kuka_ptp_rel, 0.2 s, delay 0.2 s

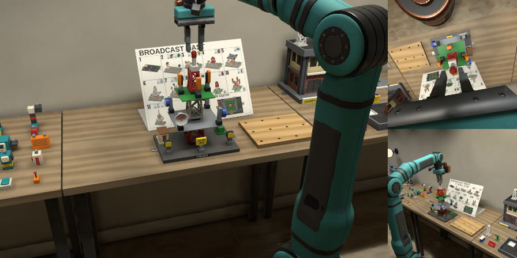R joints -21 -6 93 -1 92 17, 559 190 342, 2 0 -100, -8 100 -1, 28. Camera -605 434 707, 86 -18 -48, -20 -98 0

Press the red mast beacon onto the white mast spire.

PTP_REL {A1 1.53, A2 0.50, A3 -4.01, A4 0.26, A5 3.68, A6 -1.55}
GRIP(67.8)
